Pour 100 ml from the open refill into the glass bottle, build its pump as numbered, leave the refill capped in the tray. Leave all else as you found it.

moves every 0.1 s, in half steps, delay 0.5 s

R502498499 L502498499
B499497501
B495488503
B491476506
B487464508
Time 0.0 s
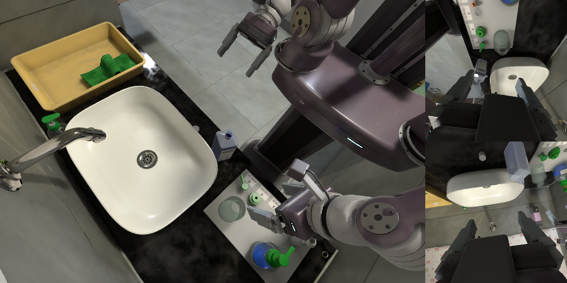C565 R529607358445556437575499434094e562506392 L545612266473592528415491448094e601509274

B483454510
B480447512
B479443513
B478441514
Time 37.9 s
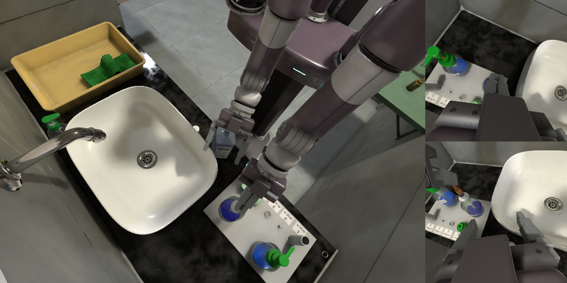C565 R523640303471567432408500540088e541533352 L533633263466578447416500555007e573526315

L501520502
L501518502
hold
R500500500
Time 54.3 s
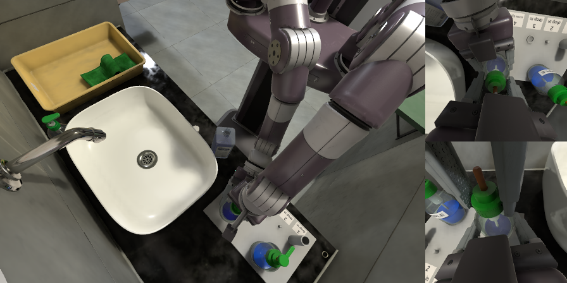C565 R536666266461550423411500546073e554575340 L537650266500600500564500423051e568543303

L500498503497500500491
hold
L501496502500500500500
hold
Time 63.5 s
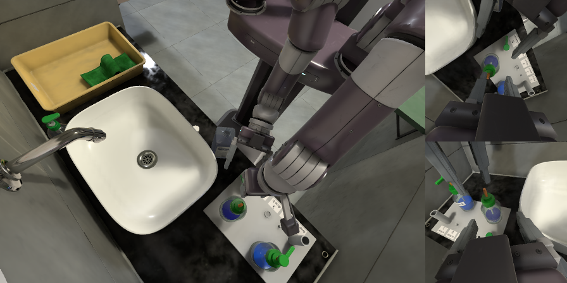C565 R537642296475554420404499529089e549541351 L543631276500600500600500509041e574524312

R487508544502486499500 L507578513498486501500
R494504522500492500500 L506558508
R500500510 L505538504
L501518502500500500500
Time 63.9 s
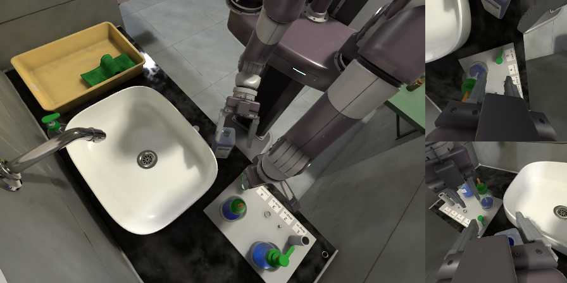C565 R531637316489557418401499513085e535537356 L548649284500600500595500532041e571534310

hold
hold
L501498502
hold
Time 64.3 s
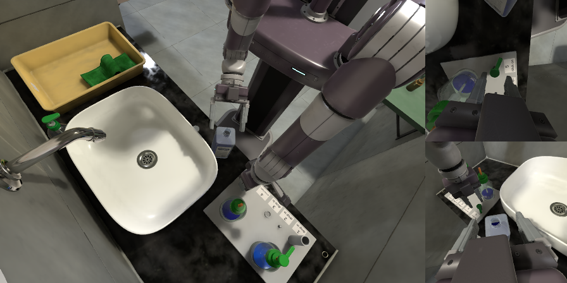C565 R528639324498557418400500503085e527539357 L550665286500600500591500541041e568545307

R500500500
L503498500
hold
hold
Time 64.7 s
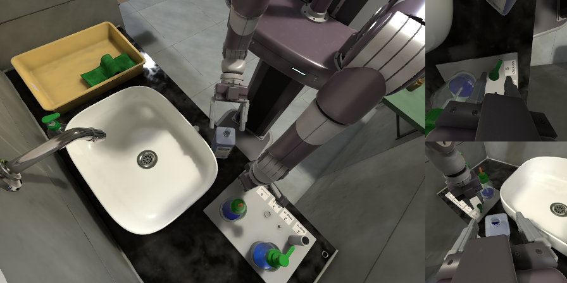C565 R529639324498557418400500503085e527539357 L550667286500600500591500541041e568546307

hold
R502512499 L496510501
R503528498 L490524500
R503552493 L493530500
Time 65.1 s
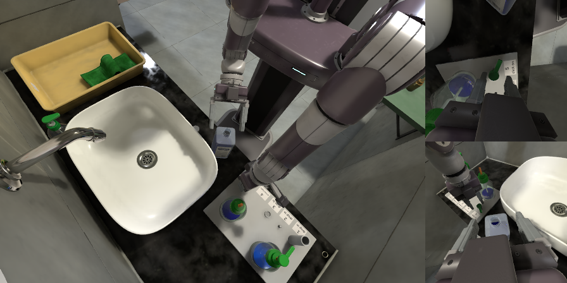C565 R529639324498557418400500503085e527539357 L550667286500600500591500541041e568546307

R505572489 L498526501498500501473
R506584491 L501516502
R506582491 L501502502
R505564494 L501490502
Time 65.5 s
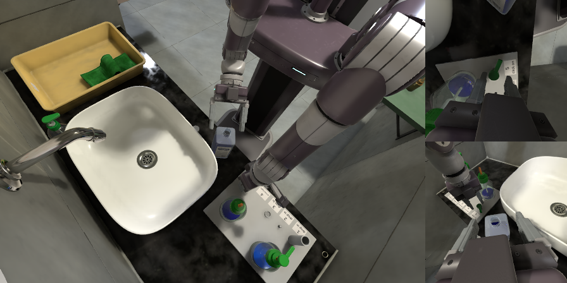C565 R529641324498557418400500503085e527542356 L549669286500600500591499541041e567548306

R502546496 L500472500
R502532499 L500444500
R500524500502500499494 L499420498
R501512502 L495406494
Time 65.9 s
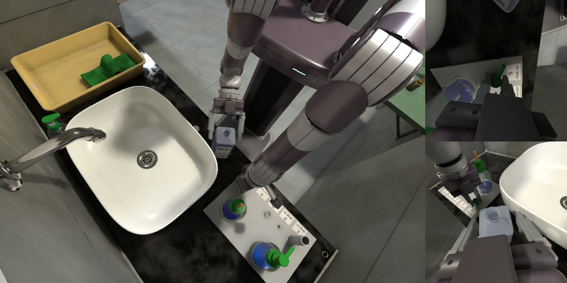C565 R529657321498557418400500503085e528560351 L549673286500600500591500541024e567551306

R501502502500500500494 L491398487
L484398477
R500498503501500502494 L480400470
L475402462
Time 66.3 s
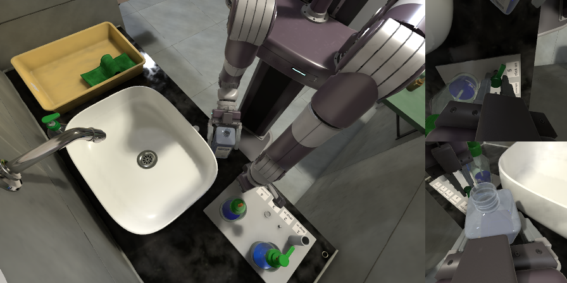C565 R530667320498557418400500503084e528568350 L548665285500600499591501541024e569542308

R500500500500500500494 L471412457
L466458450
R500498500500500500494 L466502446
L473518456
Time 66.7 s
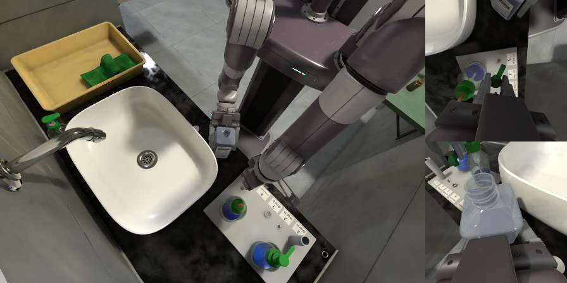C565 R530668320498557418400500503068e529568350 L546644282500600499591501541024e573528312

L482512471
L491504487
hold
hold
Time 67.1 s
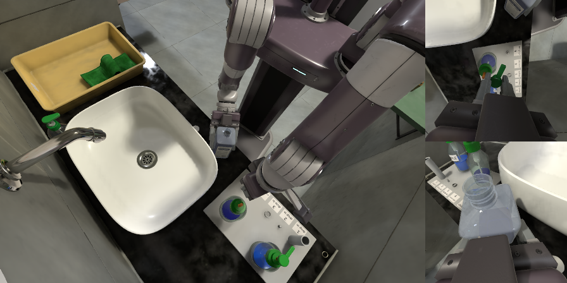C565 R530668320498558418400500503067e528568350 L540631272500600500591500541024e572528309

hold
L504504505
L505508506
L502510506
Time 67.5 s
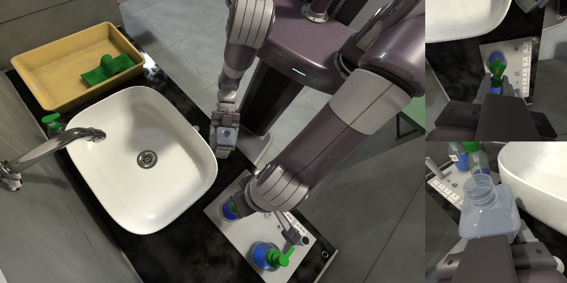C565 R530668320498558418400500503067e529568350 L536633266500600500591500541024e571532307

L501512504
L501514502
L501514502
L501514502
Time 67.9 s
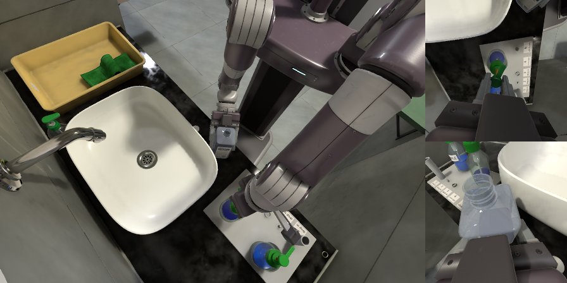C565 R530668320498558418400500503067e528568350 L536634266500600500591500541024e571532307

L501514502
L502518503
L502522503
L502524503
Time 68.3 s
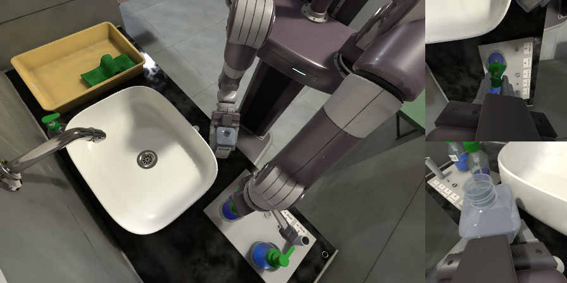C565 R530668320498558418400500503067e528568350 L536637267500600500591500541024e570534306

hold
hold
L502514503
L502508503
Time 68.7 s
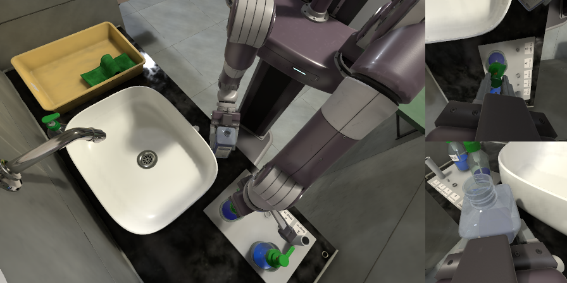C565 R530668320498558418400500503067e528568350 L536638267500600499591501541024e570535306

L502500503
L502494503502500499515
hold
hold
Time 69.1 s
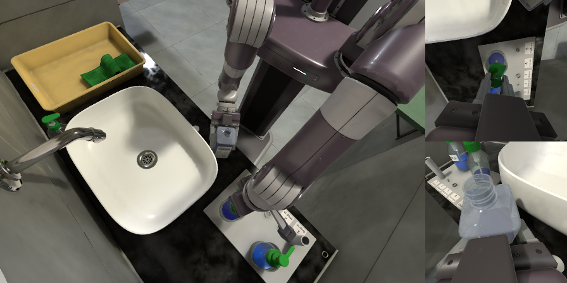C565 R530668320498558418400500503067e528568350 L536638267500600499591501541024e570535306

hold
L501494502
R501486502 L501486502
R501470502 L499472506498498501505
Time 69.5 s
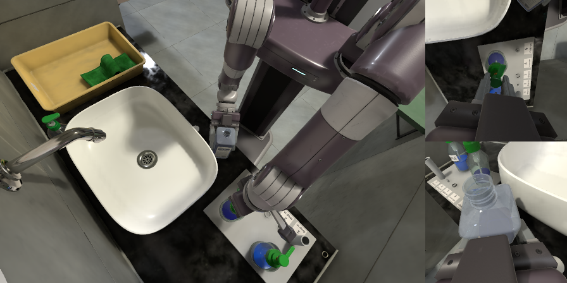C565 R530668320498558418400500503067e528568350 L536637267501600500591499541039e570534306

R501446504498500501500 L496454518499490506500
R497424510 L489440535501478512500
R486412525498500504500 L479444560501464519500
R474410539496498505500 L473456582499452523500
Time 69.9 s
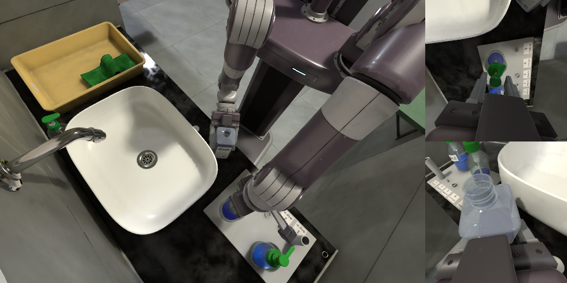C565 R530668320498558418400500503067e529567350 L536637267501600500591500541039e570533307

R466414552496498508500 L471482593494452519500
R459422557496498508500e439438542 L473506592485460511500e500482537
R451428548496498508500 L477524584479470505500e481494563
R444434536497498510500 L478532578476478505500
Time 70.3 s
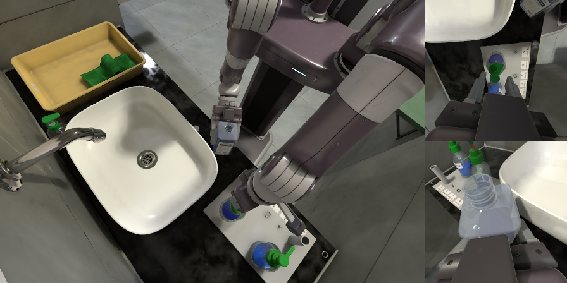C565 R529655321497558418400499503067e527553353 L535627272494600500586505551044e574523313

R432440522495498511500 L475536582491478514500
R418444505495498514500 L471536590510474530500
R406448494496498515500 L472542594521470536500
R406452486496498515500 L473542592529466536500
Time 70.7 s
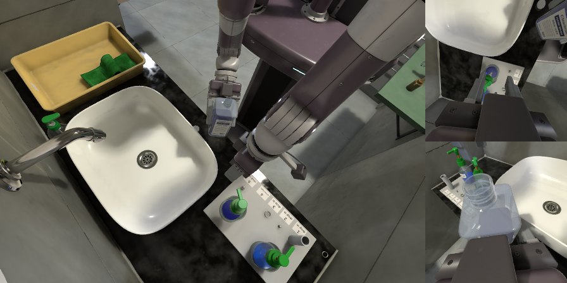C565 R522637332496556417400494501067e514538363 L529625290484598488564519574044e573516327

R418474468496500515500 L474546590533464535500
R432506443495500514500e494498499 L474554590536464533500e435536503
R452526431497498512500e486542461 L476562579530466528500
R470536431497498510500 L480570568520468525500
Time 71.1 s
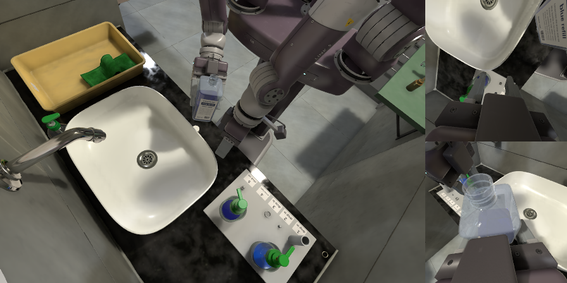C565 R506625335493553416401486499067e502525378 L523633309473595482546529584044e571521336

R483530446497500507500 L483576559516470523500
R493518466499500506500 L487578554515470521500
R498508484 L488572541513474518500
R502502496498500501500 L487566527509482513500
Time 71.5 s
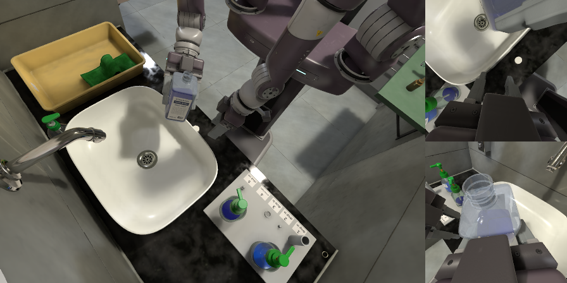C565 R489623326489550414403476498067e499526378 L516644328454589494517515597044e558528338

L489552513505490506500
L491536501
L496520495
hold
